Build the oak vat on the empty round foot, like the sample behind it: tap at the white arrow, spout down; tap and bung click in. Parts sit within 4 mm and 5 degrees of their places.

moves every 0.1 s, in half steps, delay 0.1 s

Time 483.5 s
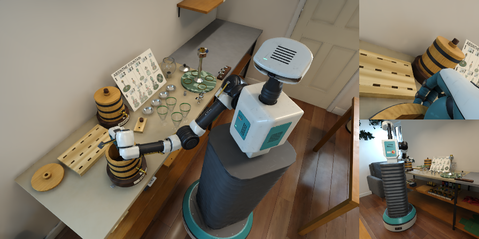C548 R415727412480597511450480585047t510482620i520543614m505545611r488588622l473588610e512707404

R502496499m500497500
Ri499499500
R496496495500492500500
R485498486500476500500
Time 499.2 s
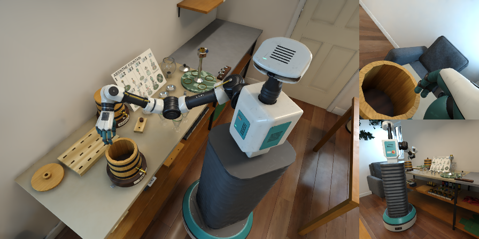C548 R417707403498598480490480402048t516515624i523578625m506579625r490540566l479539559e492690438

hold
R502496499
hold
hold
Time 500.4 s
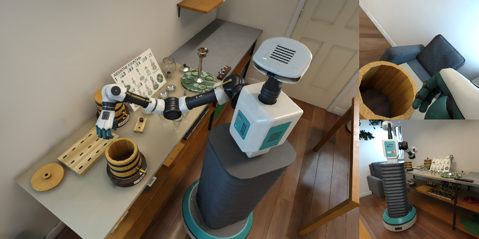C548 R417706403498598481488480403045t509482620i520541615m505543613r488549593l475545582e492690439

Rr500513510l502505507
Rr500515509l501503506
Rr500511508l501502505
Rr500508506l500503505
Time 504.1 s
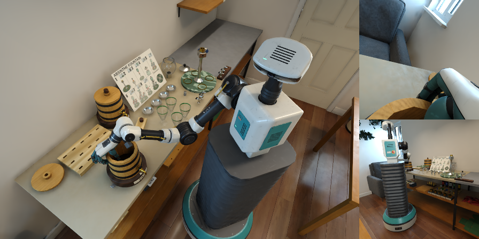C548 R411727379489597480414480452046t510482620i519543616m505544614r488587622l472589609e511710413

R509488503i501493494m500494496
R509486503i501491493m499492494
R509486503i500489492m499490492
R509484503i499487491m500488490
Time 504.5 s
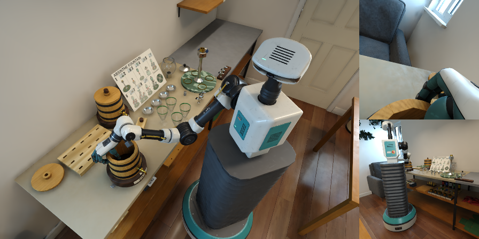C548 R412726379489597480414481452045t510482620i520541614m505543613r488587622l472589609e512710414

Ri497486490m501488488
Ri496486489m502488487
Rm503489487
Ri497488489m504489487
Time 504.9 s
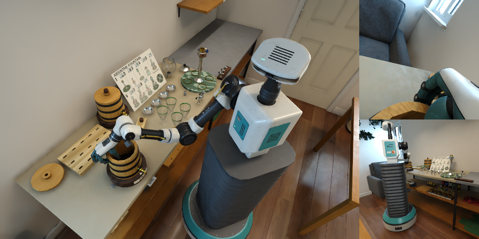C548 R412726379489597480414481452043t510482620i520539614m505541612r488587622l472589609e512710413

Ri500489489m503490487
R510488505i500490490m502490487
R510486505i501492491m500490488
R510484505i501493492m499490489
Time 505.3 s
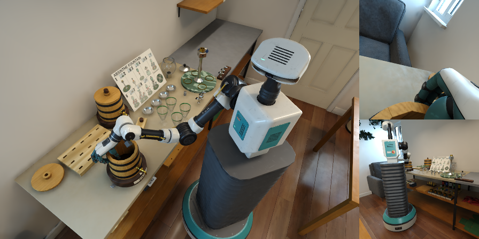C548 R412726379489597480415481452043t510482620i520539613m505541611r488587622l472589609e512710414

R510482505i501493494m498490490
R507484504i500493495m498490491
Ri499493497m499489492
Ri499493497m501489492
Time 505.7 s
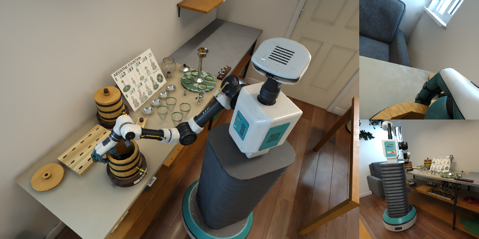C548 R412725379489597480414481452043t510482620i520540614m505541612r488587622l472589609e511710413

Ri498493497
Rm502490490
R507496502i498493494m503491489
R504500501i499494493m503492489
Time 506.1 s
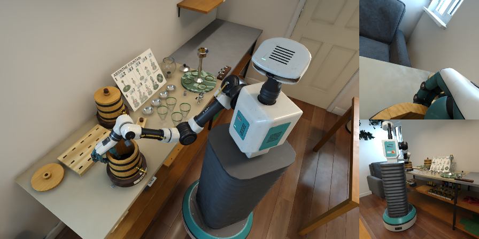C548 R412725379489597480414481452043t510482620i520539615m505541613r488587622l472589609e511710413

R502504499i500496495m502493490
R501504498i500498495m501494490
R499504496i501500497m499495493
R496502495i500501500m499496497
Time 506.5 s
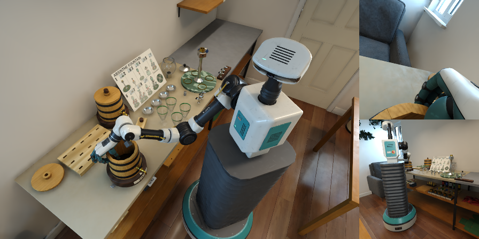C548 R411726378489597480415481452041t510482620i520538610m505539607r488587622l472589609e511709413

R496500495i500503505m499498503
Rm500501506
Ri500501502m500505508
Rm500505506
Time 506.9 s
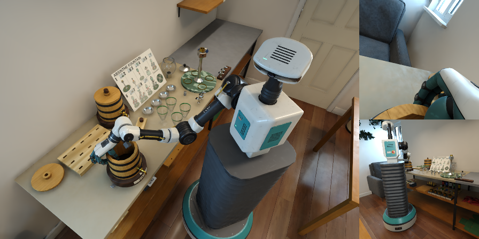C548 R410727378489597480414481452043t510482620i520540615m505539611r488587622l472589609e510708413

Rm500502500
hold
R504484499t505523504i504538511m501536510r501461479l504469497
R502462499i504539511m501537512r502453445l507449476
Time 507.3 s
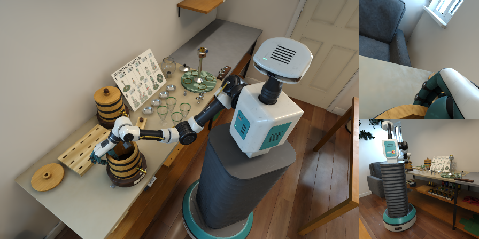C548 R410726378489597480414481452047t511487622i521549619m504550618r488574619l473580610e510708413

R502436499t504519503r502466447l506458451
R502420499t502512500l502484456
R517424509499498504500t501507500i500502500l500501477
R546444528499498511500t501513500i499492500m500492499r500500498l500502494
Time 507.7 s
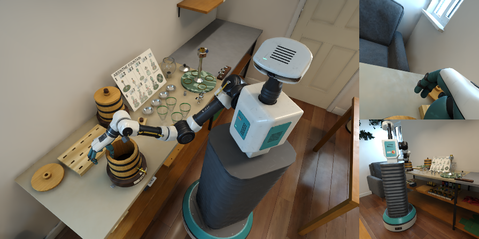C548 R411713379488597480415479452056t515507624i524579625m506578625r490540566l479539561e507705412

R573464547499496517500t502527497i499487498m500488497r500500497l501500497
R589476559498496520500t502525496i499488498m500489497l501500497
R595482565496496522500t500495500i501508500m500508501r500500501l500500501
R596486567496496522500t499485502i501512502l500500501
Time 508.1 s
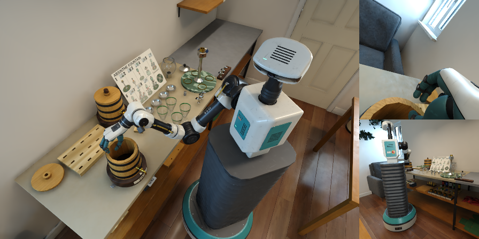C548 R426707390475594478420467451024t516530622i523569624m506569623r490540564l479539558e519718421

R589492561494494523500
R581504553492496523500
R565518541490496524500
R549528529488498522500
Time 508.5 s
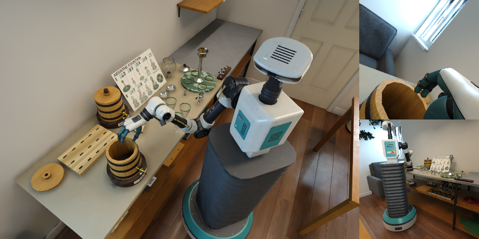C548 R442708401460588473428452451049t515515624i524579626m506579625r490540565l479539559e537728442

R535534521485498521500
R530536516485500521500
R527534515487500519500
R525530513488500516500
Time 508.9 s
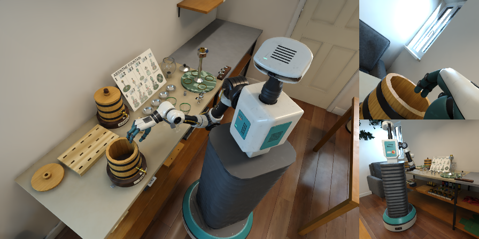C548 R447714405449579465435439455049t515515624i524579626m506579625r490540566l479539559e550730453

R517520509491500513500
hold
hold
hold
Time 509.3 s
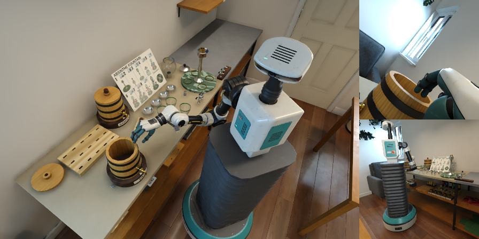C548 R450717406444573461440432458049t515515624i524579626m506579625r490540566l479539559e560729460

hold
hold
R499500498
R499500496
hold
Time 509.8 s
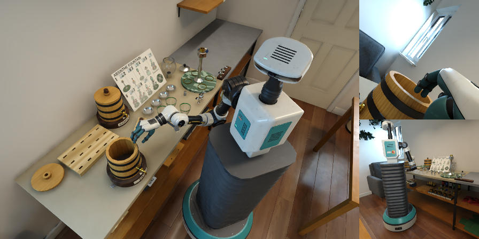C548 R449717406444573461440432458049t515515624i524579626m506579625r490540566l479539559e560729460

hold
hold
R502500487497498503500
R505504475494496508500
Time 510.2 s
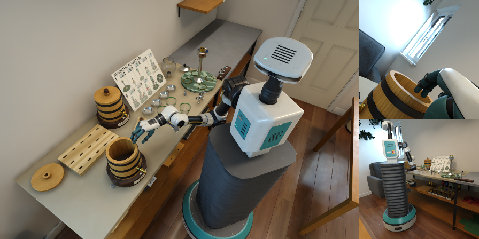C548 R449717406444573461440432458049t515515624i524579626m506579625r490540566l479539559e560729459

R507506467493496511500
R506506465491496513500
R506506465491496513500
R505508467491496511500
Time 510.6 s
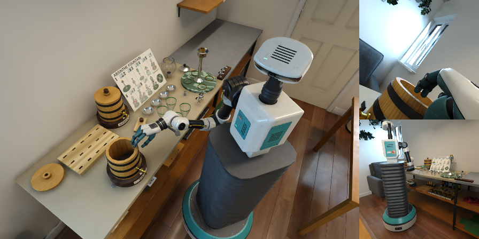C548 R450719399439565455448424461049t515515624i524579626m506579625r490540566l479539559e564732450

R497508476
R490506486499498502500
R489502493
hold
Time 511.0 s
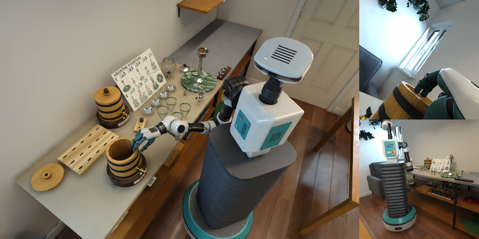C548 R449721395438562453450422462049t515515624i524579626m506579625r490540566l479539559e564732447

hold
hold
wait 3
R502498499
hold
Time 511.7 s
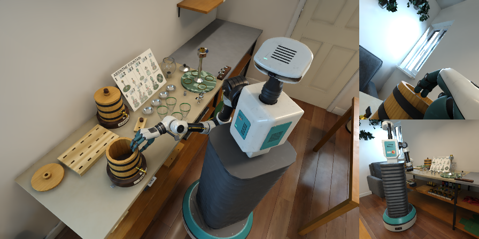C548 R449721395438562452450422462049t515515624i524579626m506579625r490540566l479539559e564732447

hold
hold
R496496495
R494496493
R492496494
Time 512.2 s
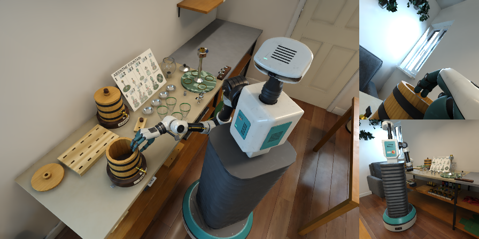C548 R449721395438562452450422462049t515515624i524579626m506579625r490540566l479539559e563732447

R492496494
R494492495
R494492495
R494492495499500502500
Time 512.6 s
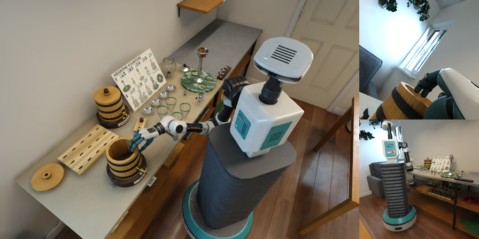C548 R447720395438563453450422462051t516513625i524579626m506579625r490540566l479539559e562732446

R495492497t499503500
R497494497t499505500
Rt498507500
hold
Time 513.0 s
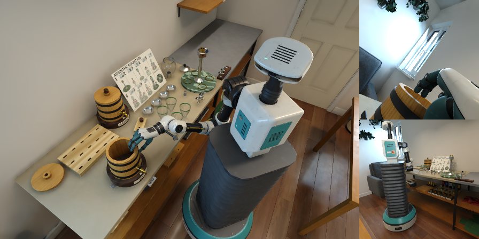C548 R447719394438562452451421463054t516510625i524579626m506579625r490540566l479539559e561732446

Rt498509499
Rt498510499
R497494497t498510499
R495492497t498511499
R494490495
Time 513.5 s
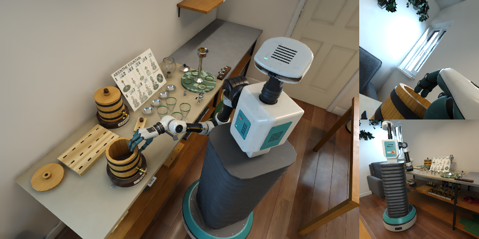C548 R447719394438562452450422462052t516511625i524579626m506579625r490540566l479539559e561732446

R494488495t498512499
hold
Rt498514499
Rt497515498
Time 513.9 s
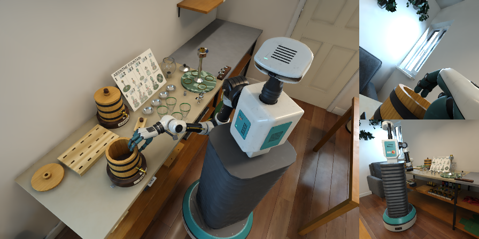C548 R447718394438562452450422462053t516511625i524579626m506579625r490540566l479539559e561732445

hold
Rt497516498
R498496499t497517498
R500502500
R504504501t498517498
R509504502t498516498
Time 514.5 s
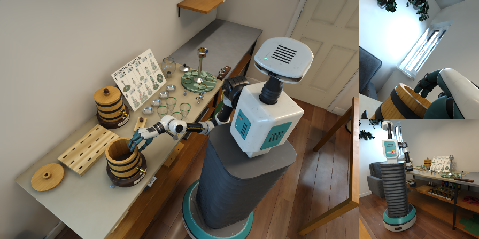C548 R448719395438562452450422463047t515516624i524579626m506579625r490540566l479539559e562732446

R515502502t498513498
R524500503t498509498
R542498506t499503499
R557496510t501493501
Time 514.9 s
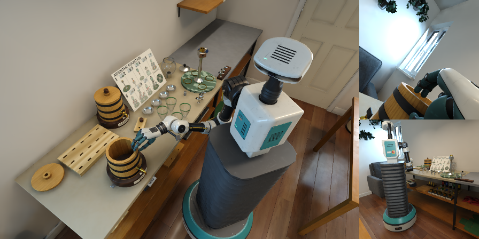C548 R452720396438562452451421463036t513528622i524579626m506579625r490540566l479539559e567732448

R559496509t502488502
R550496508t502489502
R528498504
hold
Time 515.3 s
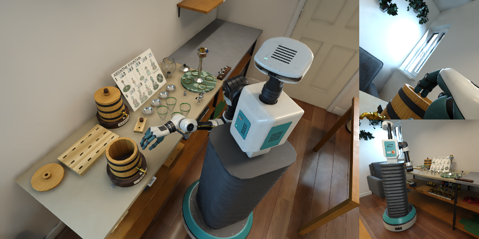C548 R462720398437562452451421463048t515516624i524579626m506579625r490540566l479539559e577731451

Rt500499500
hold
hold
hold
R499520498t500512500i500488500m500489501
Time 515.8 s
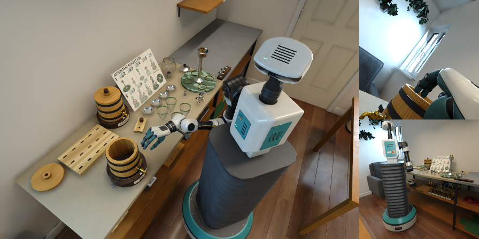C548 R462720398437562452451421463049t515515624i524579626m506579625r490540566l479539559e577731451

R495542497
R493562498t500512500i500487500m500488500
R491568498t500504500
R492572500t500504500i500496500m500495500
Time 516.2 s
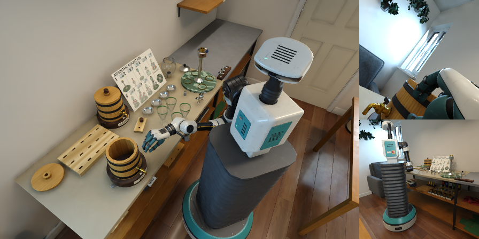C548 R461729398437562452451421463023t515528625i524565626m506566626r490540566l479539559e578730453

R492570500t500505499i499496499m500497499
R493560498t502521493i498489496m500490496r500500498l500500498
R493548498t500506498i499496499m500496499r499500500l500501500
R495526497t499495501i501504501m500502501r500500501l500500501
